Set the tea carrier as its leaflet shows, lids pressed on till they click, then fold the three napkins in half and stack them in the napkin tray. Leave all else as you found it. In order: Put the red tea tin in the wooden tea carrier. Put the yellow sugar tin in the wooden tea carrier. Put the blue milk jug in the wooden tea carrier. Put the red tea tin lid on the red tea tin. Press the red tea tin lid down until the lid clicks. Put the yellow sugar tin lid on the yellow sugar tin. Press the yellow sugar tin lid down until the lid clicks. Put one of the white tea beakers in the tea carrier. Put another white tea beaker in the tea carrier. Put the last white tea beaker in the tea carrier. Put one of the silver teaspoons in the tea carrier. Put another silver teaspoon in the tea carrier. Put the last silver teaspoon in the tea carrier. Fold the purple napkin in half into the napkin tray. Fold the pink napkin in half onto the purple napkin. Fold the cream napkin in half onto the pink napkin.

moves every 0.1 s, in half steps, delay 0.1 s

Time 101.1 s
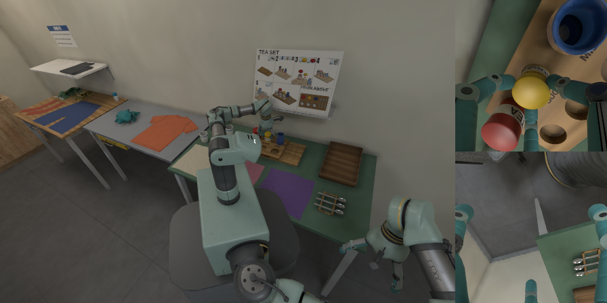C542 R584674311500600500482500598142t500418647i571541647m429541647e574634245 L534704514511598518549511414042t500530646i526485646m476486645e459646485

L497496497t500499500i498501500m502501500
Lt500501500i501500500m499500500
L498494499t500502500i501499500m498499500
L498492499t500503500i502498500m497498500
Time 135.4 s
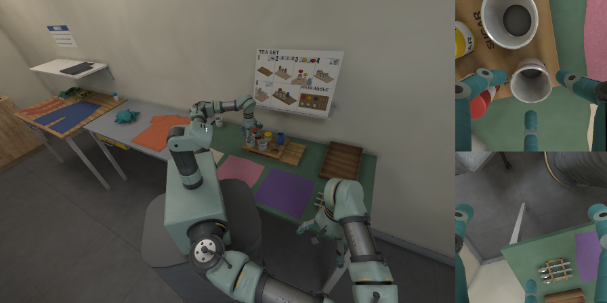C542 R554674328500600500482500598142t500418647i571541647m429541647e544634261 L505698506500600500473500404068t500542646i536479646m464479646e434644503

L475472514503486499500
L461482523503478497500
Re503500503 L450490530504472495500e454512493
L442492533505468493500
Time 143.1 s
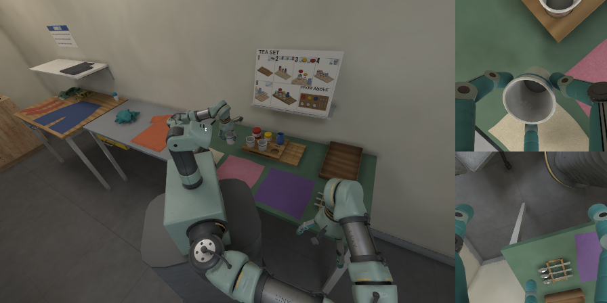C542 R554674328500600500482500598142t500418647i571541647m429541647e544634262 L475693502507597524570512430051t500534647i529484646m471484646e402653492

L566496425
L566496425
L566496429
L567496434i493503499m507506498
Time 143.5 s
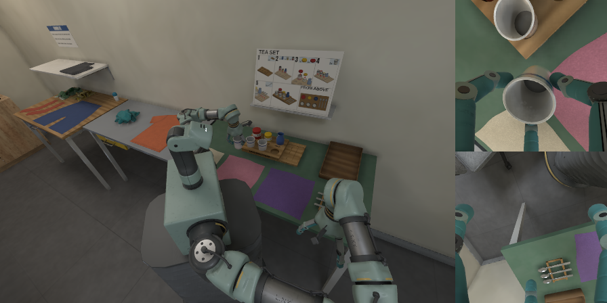C542 R554674328500600500482500598142t500418647i571541647m429541647e544634262 L487693490507597524570512430051t500534647i529484646m471484646e416650498

L569498445
L572500453
L575502461
L577502463
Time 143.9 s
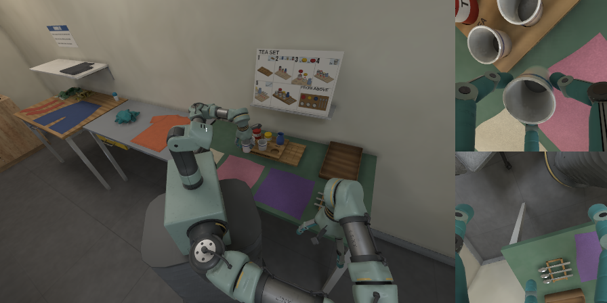C542 R554674328500600500482500598142t500418647i571541647m429541647e544634262 L499694481506597524570512430051t500534647i529483646m470484647e433644502

L578500466
L576500465i495505498m508505497
L576500465e596476490
L573500466e591476486
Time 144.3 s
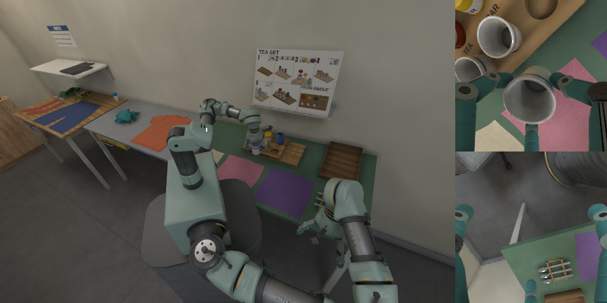C542 R554674328500600500482500598142t500418647i571541647m429541647e544634262 L513694475506597523570512430051t500534647i529484646m471484646e450639503

L564500478
L555500491
L545502507
L540502520
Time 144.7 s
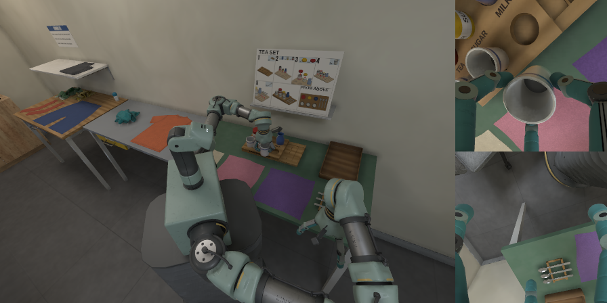C542 R554674328500600500482500598142t500418647i571541647m429541647e544634262 L524695472506597524570512430051t500534647i529484646m471484646e463636501

L537504527
L538504530
L538504530
L538502530
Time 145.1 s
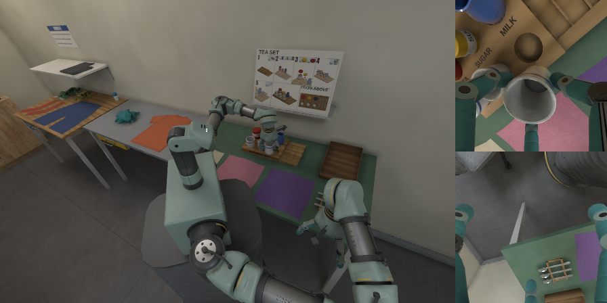C542 R554674328500600500482500598142t500418647i571541647m429541647e544634262 L531696477506597523570512430051t500534647i529484646m471484646e467636500

L538502528t500493498i493503498m506505498
L537502527
L532506523
L521508519
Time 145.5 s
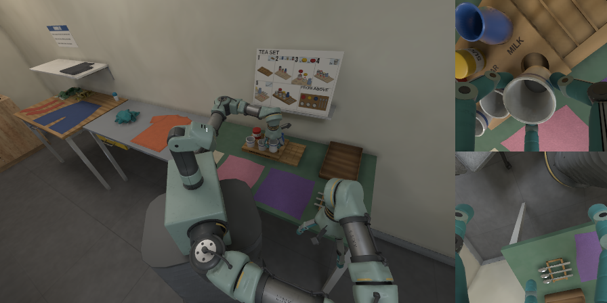C542 R554674328500600500482500598142t500418647i571541647m429541647e544634261 L538697482506597523570512430051t500534647i529484646m471484646e470636499

L513510511
L506512507
L501514503
L497514501
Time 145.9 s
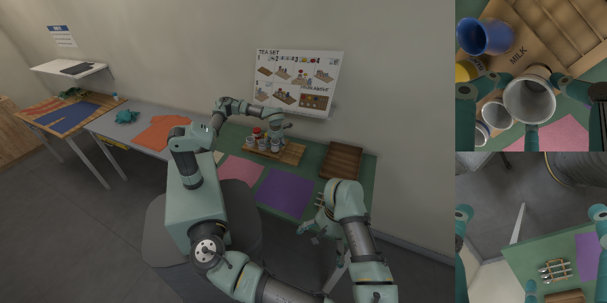C542 R554674328500600500482500598142t500418647i571541647m429541647e544634261 L540700484507597523570512430051t500534647i529484646m471484646e472637499

hold
hold
Li495504499m508505498
hold
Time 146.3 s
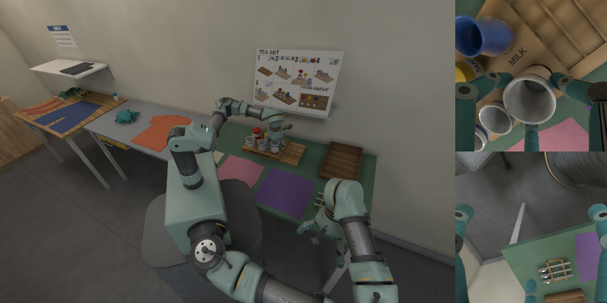C542 R554674328500600500482500598142t500418647i571541647m429541647e544634261 L540702485507597523570512430051t500534647i529484646m471484646e472638499

hold
L496500499
L496504499
L497508497
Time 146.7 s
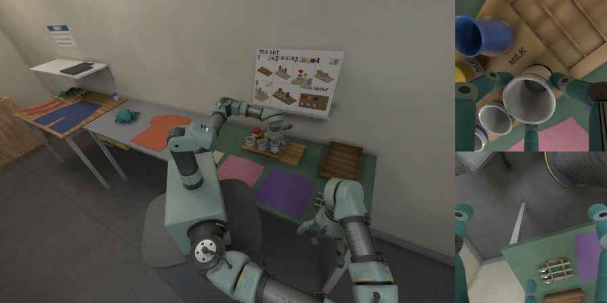C542 R554674328500600500482500598142t500418647i571541647m429541647e544634261 L540702485507597523570512430051t500534647i529484647m471484646e472638499

L499510497
L499510497
L499512497
L498512499
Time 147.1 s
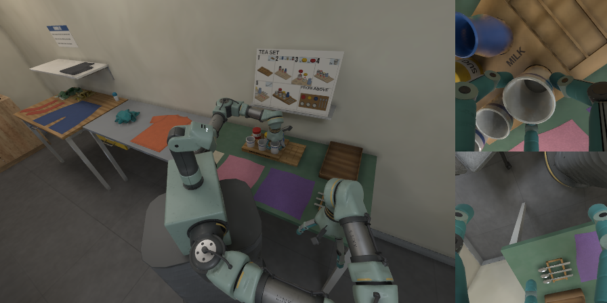C542 R554674328500600500482500598142t500418647i571541647m429541647e544634261 L540704485507597523570512430051t500534647i529484647m471484646e472639499

L498512499
L498510499
L499508497
L499506497
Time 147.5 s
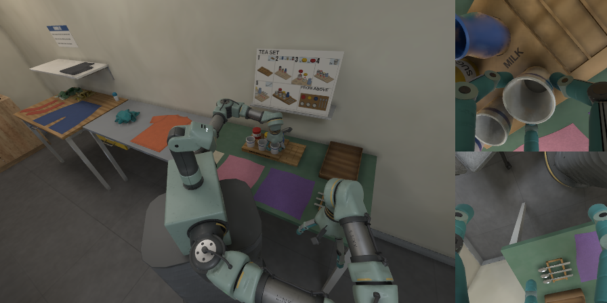C542 R554674328500600500482500598142t500418647i571541647m429541647e544634261 L540707485507597523570512430051t500534647i529484647m471484646e472641499

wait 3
Lt500497499i497502499m503503499
Lt500501500i499500500m500501500
Lt500501500i501499500m499499500
Lt500503500i502499500m498499500
Lt500504500i504498500m497498500
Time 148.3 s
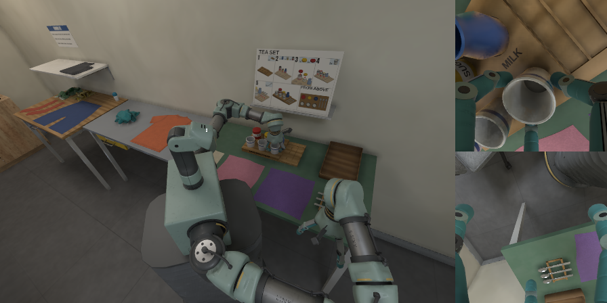C542 R554674328500600500482500598142t500418647i571541647m429541647e544634262 L540708485507597523570512430054t500535646i531483647m470483647e472641499

Lt500506500i506496500m494496500
Lm495497500
hold
Li501499500
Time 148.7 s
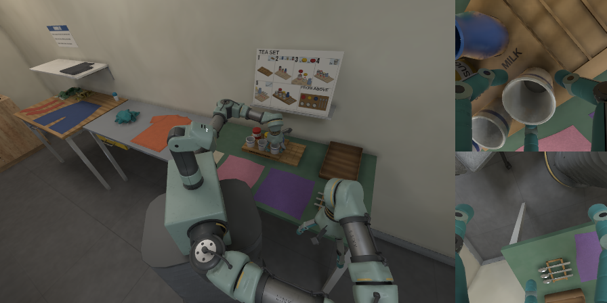C542 R554674328500600500482500598142t500418647i571541647m429541647e544634262 L540708485507597523570512430067t500541646i536480647m465480647e472641499

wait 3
L498484499
L496472499
L496458499
L497452497
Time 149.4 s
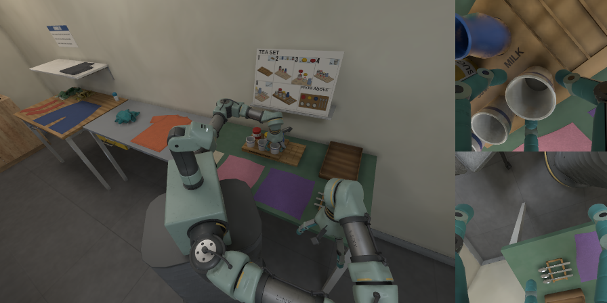C542 R554674328500600500482500598142t500418647i571541647m429541647e544634262 L540705485507597523570512430067t500542646i536479647m464479647e472640499

L500450496
L501452492500502500500
L507460481499508502500
L512470468497514503500
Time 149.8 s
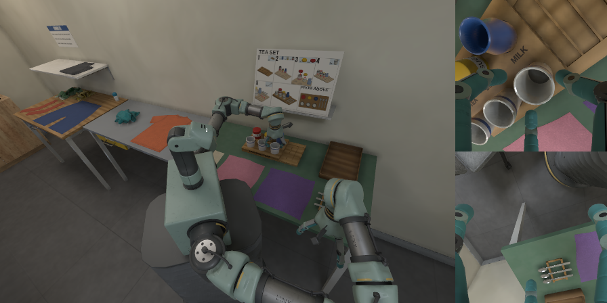C542 R554674328500600500482500598142t500418647i571541647m429541647e544634261 L540698484507597523570512429067t500542646i536479647m464479647e471637499

L522482449494520504500
L528488434493526506500
L534492423493532506500
L537492418491534507500
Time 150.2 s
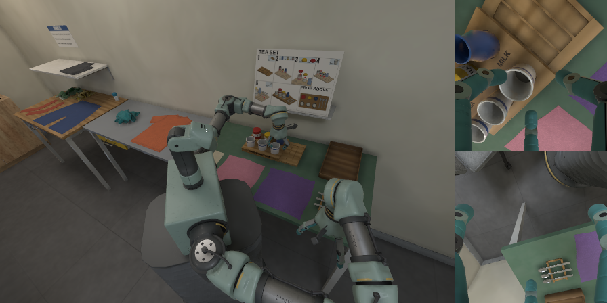C542 R554674328500600500482500598142t500418647i571541647m429541647e544634262 L544695475507598519560511421067t500542646i536479647m464479647e476635497

L535492415491534507500
L535492417491534507500
L534492419491534505500
L532492423491532505500
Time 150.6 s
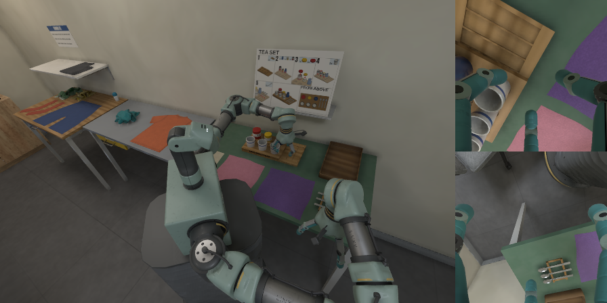C542 R554674328500600500482500598142t500418647i571541647m429541647e544634262 L551694461506599513542509410067t500542646i536479647m464479647e487633492

L529492432492528503500
L524494443494524504500
L515496463
hold
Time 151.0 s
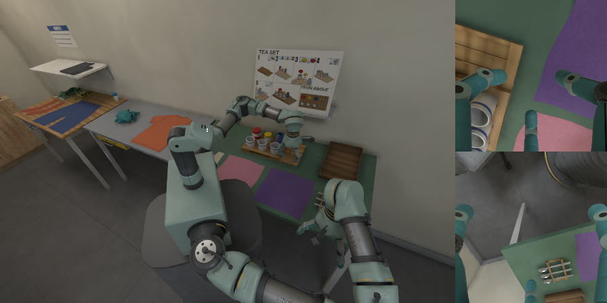C542 R554674328500600500482500598142t500418647i571541647m429541647e544634262 L556693450505600508527507404067t500542646i536479647m464479647e495633487

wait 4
L497498501
hold
hold
L497498501t500502501i502499501m498499501
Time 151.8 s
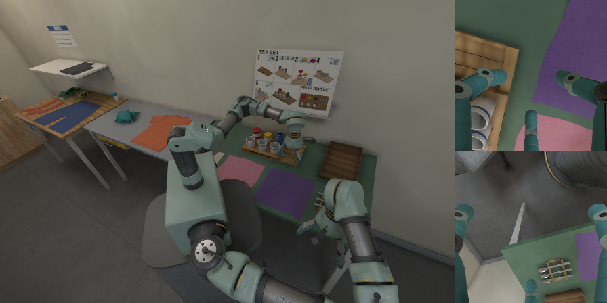C542 R554674328500600500482500598142t500418647i571541647m429541647e544634261 L557693449505600508525506403067t500542646i536479647m464479647e497632486

Lt500512503i510494503m489494503
Lt500526503i522487503m477487503
Lt500531500i529483499m471483499
Lt500526497i524486497m476486497
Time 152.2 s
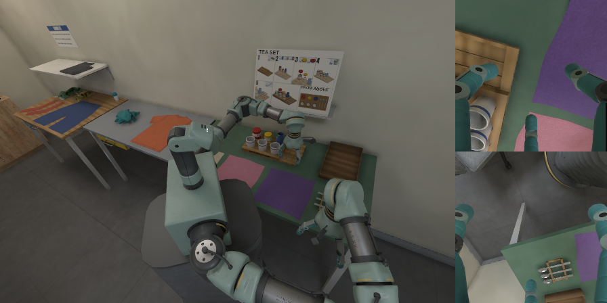C542 R554674328500600500482500598142t500418647i571541647m429541647e544634261 L557693449505600508525506403104t500561650i552470650m448470650e497633486

Lt500515497
Lt500508498
hold
Lt500501500
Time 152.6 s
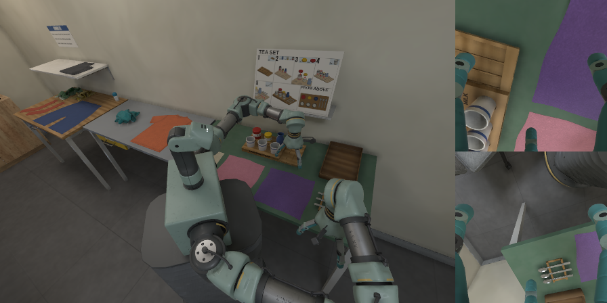C542 R554674328500600500482500598142t500418647i571541647m429541647e544634261 L557693449505600508525506403142t500582647i570460647m430460647e497633486

hold
L501498496500502500500t500497500i499500500m501500500
L504500491500504500500t500494501i494503502m506503502
L509502482500508500500t500497500i498501500m502501500
L513504477499510502500t500496499i497502499m503502499
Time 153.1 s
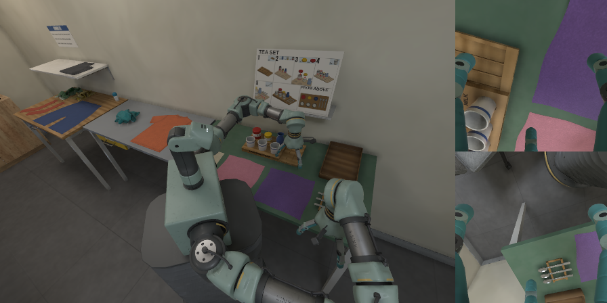C542 R554674328500600500482500598142t500418647i571541647m429541647e544634261 L557694448505600508524506403142t500579647i569460647m431460647e497633486

L517504474499512502500
L517504472499514502500t500497500i498501499m502501499
L518504471498514499500t500497500i497502499m503502499
L520504471498514499500t500496500i496502500m504502500
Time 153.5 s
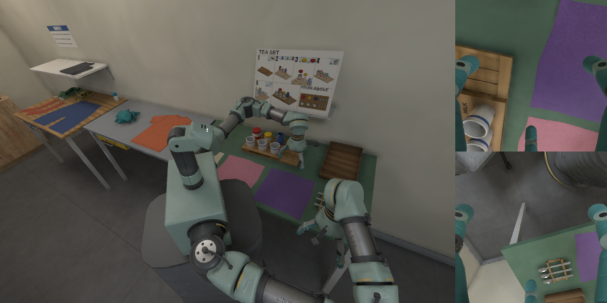C542 R554674328500600500482500598142t500418647i571541647m429541647e544634261 L560695444504600507518506402134t500575646i565462647m435462647e501633483

L520504471498512499500i496502500m504503500
L518504471500514500500t500497500i495503500m505503500
L518504471499514502500t500493500m505503500
L518506471499514502500t500497500i496503500m505503500
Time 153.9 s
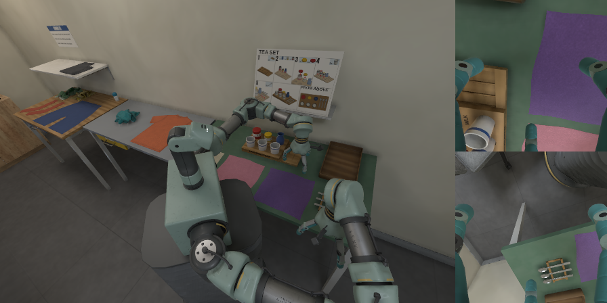C542 R554674328500600500482500598142t500418647i571541647m429541647e544634261 L563696439504600506510505401124t500571646i560465647m440465646e505633479

L518506471499514502500t500493500i495503500m505503500
L519506473500512500500t500499500m504502500
L519504473500512500500t500493500i495503500m505503500
L519504473498512499500t500498500i496502500
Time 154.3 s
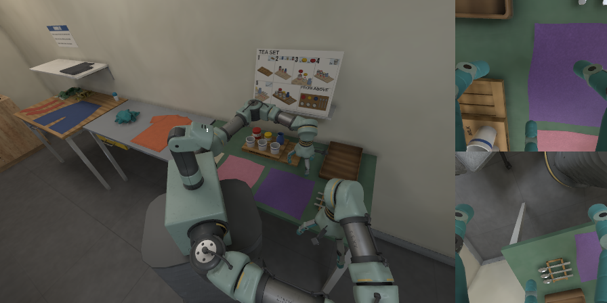C542 R554674328500600500482500598142t500418647i571541647m429541647e544634261 L567697434504600505501505400110t500564647i555469646m446469646e510634475

L518504471497514501500t500495500i495503500m505503500
L518506471497514501500t500498500
L518506471500514500500t500497500i495503500m505502500
L518506471500514500500t500497500
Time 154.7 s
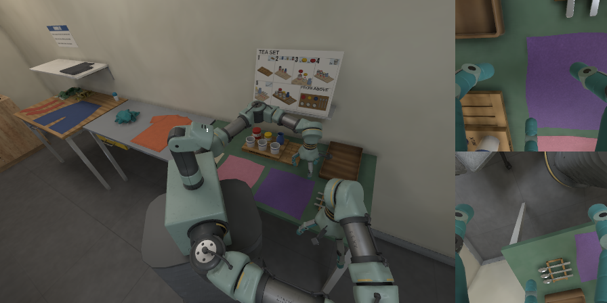C542 R554674328500600500482500598142t500418647i571541647m429541647e544634261 L571699430503600504494504400100t500559647i550472646m451472646e513634471

L518504471500514500500t500496500i495503500m504502500
L517504472499514502500t500496500i497502500m503502500
L517504472499512502500t500491500i495502500m504503500
L519506473497512501500t500498500i495503500m505503500
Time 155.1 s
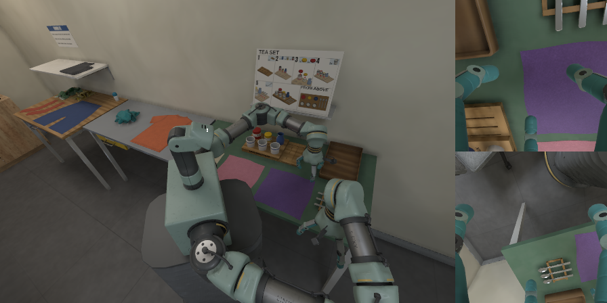C542 R554674328500600500482500598142t500418647i571541647m429541647e544634261 L574700425503600504485504401090t500555647i545474646m455474646e517635467

L520506471498514499500t500499500i497501500m503502500
L520506471498514499500t500495500i497502500m503502500
L518504471500514500500t500495500i496502499m504503499
L517504472499514502500t500495500
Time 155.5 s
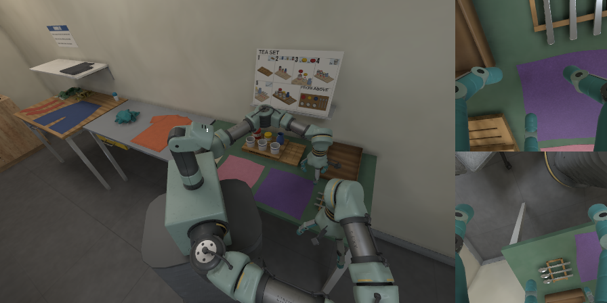C542 R554674328500600500482500598142t500418647i571541647m429541647e544634261 L578701420503600502477503403081t500550647i541476646m459476646e521636462

L517504472499514502500t500495498i495503496m505503496
L519504473500514500500t500495497
L519504473500512500500t500495496i496503494m504502494
L517504472498512499500t500495495m503501496
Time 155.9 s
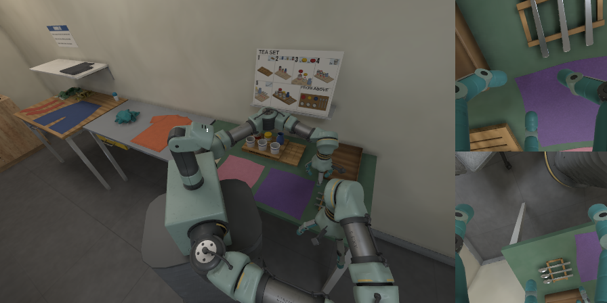C542 R554674328500600500482500598142t500418647i571541647m429541647e544634261 L581702415502600502469502405066t500543645i535480643m465480643e524636456

L517506472497512501500t500495494i496502494m504502494
L518506471497514501500t500495494
L518506471499514502500i496502494m504502494
L518504471500514500500t500498497
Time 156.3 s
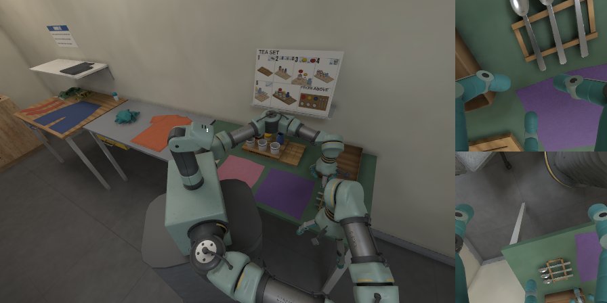C542 R554674328500600500482500598142t500418647i571541647m429541647e544634261 L585704410501600501462501407055t500536638i530483636m470483637e527637451

L517504472500514500500t500498498i496502498m504502498
L517504472498514499500t500497497
L518506475498514499500t500497498i496502500m504503500
L518506475498512499500t500496499i497502500
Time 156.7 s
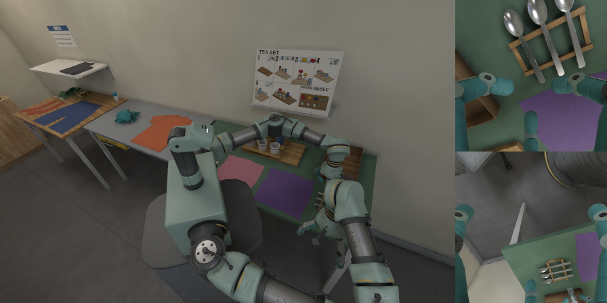C542 R554674328500600500482500598142t500418647i571541647m429541647e544634261 L588705405501600501455501411047t500533634i526485633m474485633e530638445

L515508478500510500500i496502500m504502500
L511510483499508502500t500497500
L504516489500506500500i499501500m501500500
L502520494500504500500t500498498i495503498m505503498
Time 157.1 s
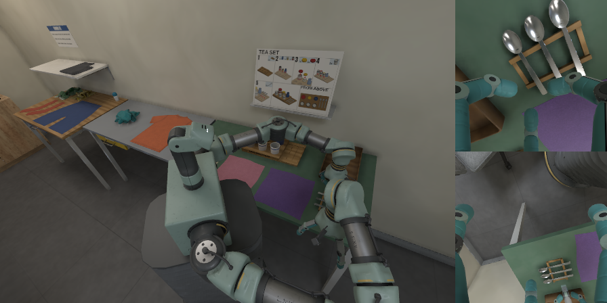C542 R554674328500600500482500598142t500418647i571541647m429541647e544634261 L592707401500600500449500414038t500529633i522487633m478487633e532639439

L499524497t500496500i497502500m503502500
L498524499t500495500i496502500m504503500
L497520501t500495501
Lt500496500
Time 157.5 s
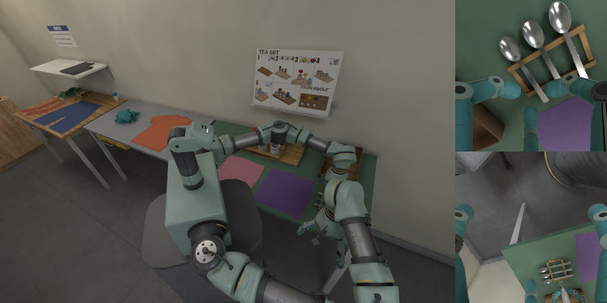C542 R554674328500600500482500598142t500418647i571541647m429541647e544634261 L592711400500600500447500415030t500525633i519489632m481489633e533642437

Lt500500499i499501499m502501499
Lt500498498i496503498m504502498
Lt500499499i499501499m501500499
Lt500497499i497502498m503502498
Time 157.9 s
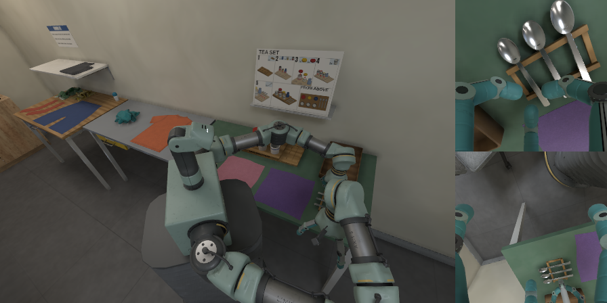C542 R554674328500600500482500598142t500418647i571541647m429541647e544634261 L592713400500600500447500415024t500522632i516490632m484491632e533643437

Lt500499501i502499501m498499501
hold
hold
L497498503
hold
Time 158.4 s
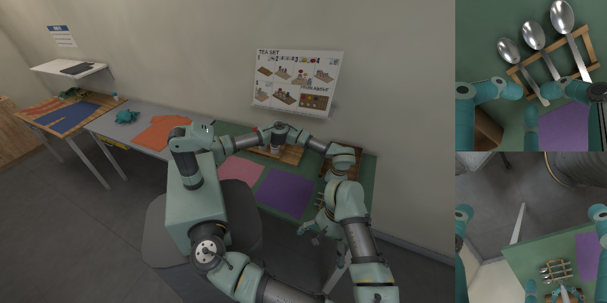C542 R554674328500600500482500598142t500418647i571541647m429541647e544634261 L592713400500600500447500415023t500520632i517490632m483490632e533643437

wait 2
L497504503t500501500i501499500m498499500
L499512504500498500500t500503500i503498500m497498500
L498520506
L500522506
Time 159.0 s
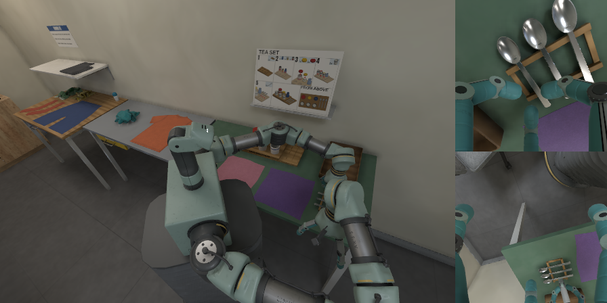C542 R554674328500600500482500598142t500418647i571541647m429541647e544634261 L592714400500600500448500415028t500522632i519489632m481489632e533644437

L498520506500498500500t500501500
L499518504
L497514503
L497510501
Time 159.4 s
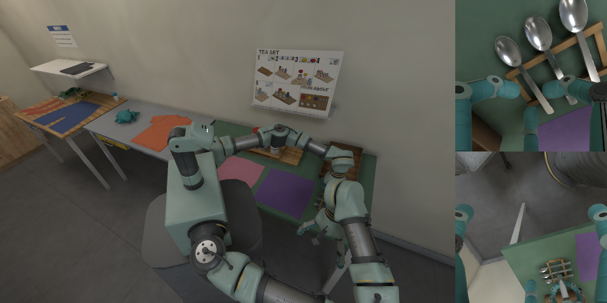C542 R554674328500600500482500598142t500418647i571541647m429541647e544634261 L593718401500600500449500414030t500523632i520488632m480489632e533646437

L497508501
L497508501
L497508501
L497508501
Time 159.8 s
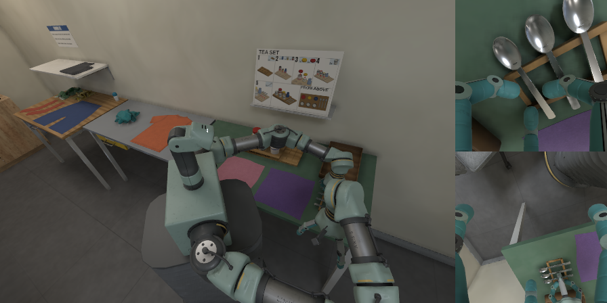C542 R554674328500600500482500598142t500418647i571541647m429541647e544634261 L593720401500600500449500414030t500523632i520488632m480489632e533648437

hold
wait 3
L496500500
hold
L497502503
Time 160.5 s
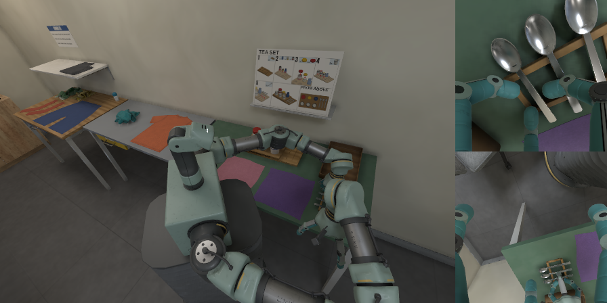C542 R554674328500600500482500598142t500418647i571541647m429541647e544634261 L593721401500600500449500414030t500523632i520488632m480489632e533649436

L497500503
Lm499500501
hold
Lm499499501
hold
Lt500495500i496502500m503502501
hold
Li496502500m504502500
Lt500497500i496502500m504502500
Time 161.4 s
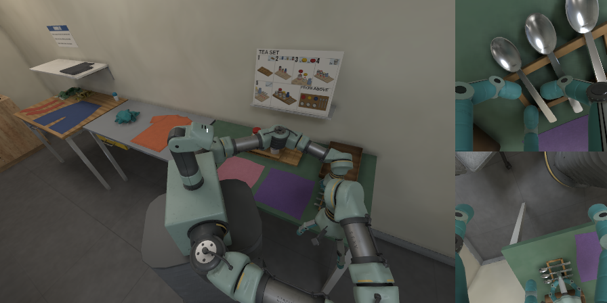C542 R554674328500600500482500598142t500418647i571541647m429541647e544634261 L593722401500600500449500414024t500520632i518490632m482490632e533649436

Lt500497500i496502500
Lt500497500i496503500m503502501
Lt500496500i496503500m504502500
L497498501t500496500i496503500m504502500
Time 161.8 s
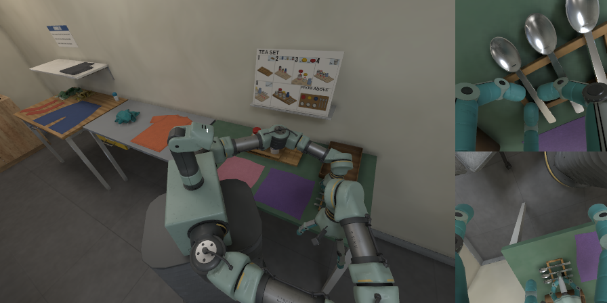C542 R554674328500600500482500598142t500418647i571541647m429541647e544634261 L593722401500600500449500414016t500516632i513492632m486492632e533649436

Lt500501500i496502500m504502500
Li496502500m504503500
Li496503500m504503500
Li496503500m504503500
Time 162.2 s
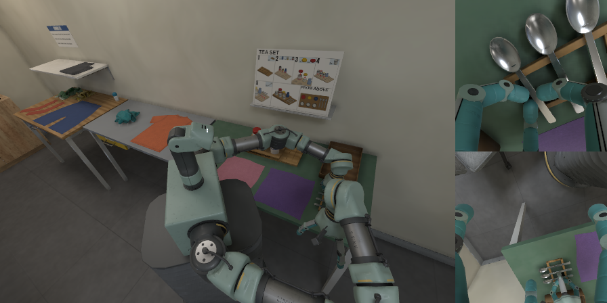C542 R554674328500600500482500598142t500418647i571541647m429541647e544634261 L593722401500600500449500414009t500516633i509494633m490494633e533649436

Li496503500m504503500
Lt500498499i499501498m501501498
Lt500496498i496502496m503502496
Li496503496m504503496
Lt500496498
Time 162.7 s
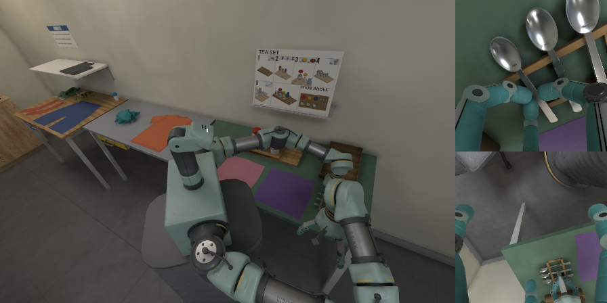C542 R554674328500600500482500598142t500418647i571541647m429541647e544634261 L593722401500600500449500414005t500516632i507496632m493496632e533649436

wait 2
L497494501
L497490501
L497486501
L496482500
L496482500
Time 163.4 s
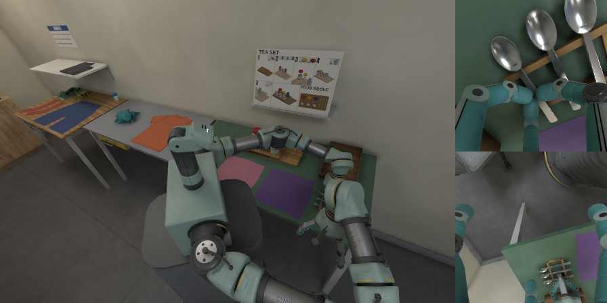C542 R554674328500600500482500598142t500418647i571541647m429541647e544634261 L593720401500600500449500414005t500516632i507497632m493496632e533648436

L497482501
L497482501
L497482501
L497486501
